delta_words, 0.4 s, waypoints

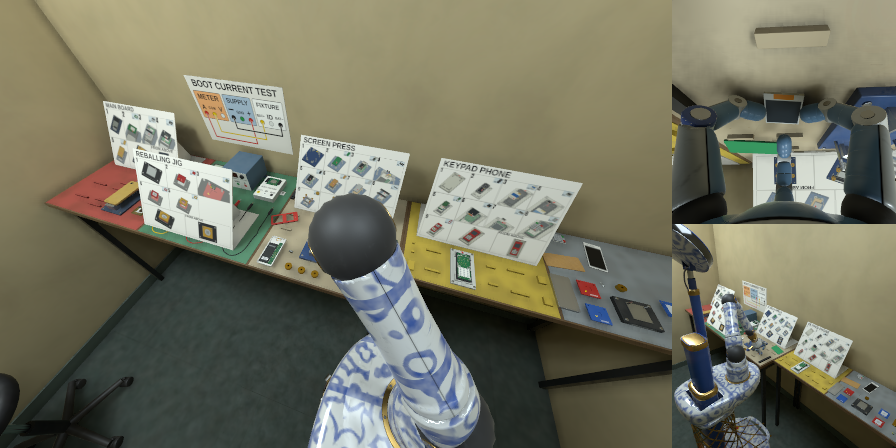R 73 714 414, 13 91 39, -66 -21 72, 40, tips 0 -30 133, 23 14 132, -22 13 132. Base. Camera 726, 0 77 64, 100 0 0

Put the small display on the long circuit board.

R up 5 close 19t500503498i495497499m504497498
